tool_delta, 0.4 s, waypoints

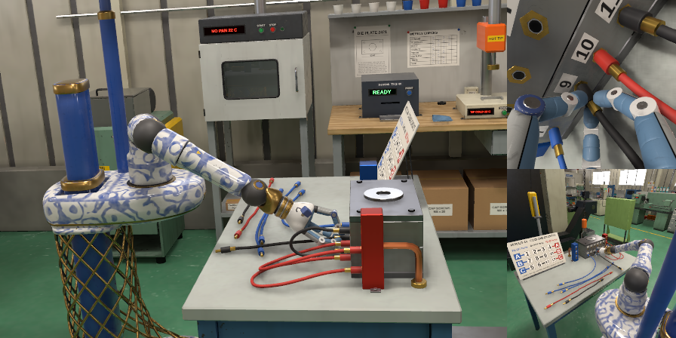R 185 643 1671, 85 51 -13, -50 86 6, 8, tips 0 -14 143, 10 5 144, -10 6 145. Base. Camera 1525, -2 26 97, 100 6 0

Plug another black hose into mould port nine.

R500493513500500500499t500513492i474486481m526486481 B500500500
